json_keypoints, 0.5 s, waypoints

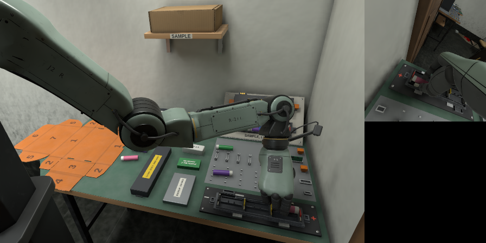R 64 -594 40, 5 -20 -98, -89 44 -14, 3, tips 21 41 149, 22 73 150, 8 54 76, -14 52 68. Base. Camera -344 -315 578, 86 -4 -51, -9 -99 -6
{"arm": {"points": [57.9, -569.3, 157.4, 74.0, -599.0, 41.7, 53.4, -588.7, 38.5], "thumb": [20.6, 40.9, 148.6], "index": [21.8, 72.9, 150.0], "middle": [7.8, 53.6, 76.3], "ring": [-14.2, 52.1, 67.7]}, "base": [0.0, 0.0, 0.000]}

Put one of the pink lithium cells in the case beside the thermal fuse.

{"arm": {"points": [58.5, -568.9, 156.4, 77.2, -599.7, 41.1, 52.0, -587.1, 37.1], "thumb": [19.8, 36.2, 148.6], "index": [21.1, 76.7, 149.8], "middle": [7.8, 53.6, 76.2], "ring": [-14.2, 52.2, 67.7]}}
